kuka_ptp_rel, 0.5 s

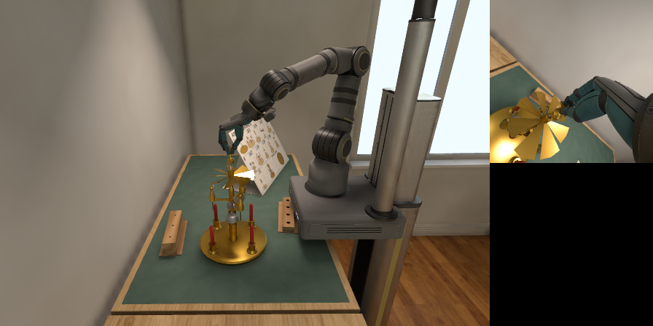R joints -45 -26 -13 130 -40 45 54, 383 119 1125, 10 0 -100, 100 -2 10, 0, tips 13 33 104, 20 42 105, 5 42 105. Torso joints 574. Base. Camera 332 869 1414, 1 -92 -40, -100 -1 -1

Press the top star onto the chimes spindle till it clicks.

PTP_REL {A1 2.52, A2 -0.29, A3 2.77, A4 3.93, A5 -3.96, A6 -3.92, A7 6.97}
